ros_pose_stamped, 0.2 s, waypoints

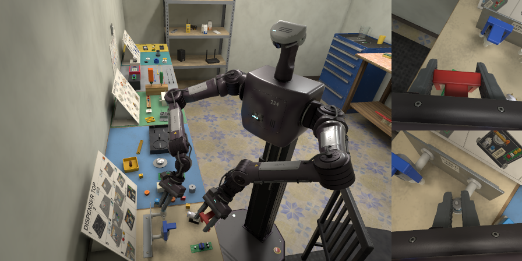R 588 -158 118, 60 4 -80, 8 -100 1, 12. L 551 42 177, 65 -14 -74, -21 -98 0, 54. Base. Camera 1005 438 1037, -58 -58 -58, -73 69 4
right_pose: {position: {x: 0.5882, y: -0.1584, z: 0.1178}, orientation: {x: -0.947, y: -0.040, z: -0.320, w: 0.009}}
right_gripper: {position: 0.0115}
left_pose: {position: {x: 0.5512, y: 0.0423, z: 0.1774}, orientation: {x: 0.928, y: -0.101, z: 0.355, w: 0.040}}
left_gripper: {position: 0.0542}
base: {forward: 0.0000, left: 0.0000, turn_left: 0.000}

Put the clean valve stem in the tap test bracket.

right_pose: {position: {x: 0.5879, y: -0.1587, z: 0.1099}, orientation: {x: -0.947, y: -0.040, z: -0.320, w: 0.009}}
right_gripper: {position: 0.0004}
left_pose: {position: {x: 0.5510, y: 0.0423, z: 0.1775}, orientation: {x: 0.928, y: -0.101, z: 0.355, w: 0.040}}
left_gripper: {position: 0.0443}
base: {forward: -0.0002, left: 0.0001, turn_left: 0.000}
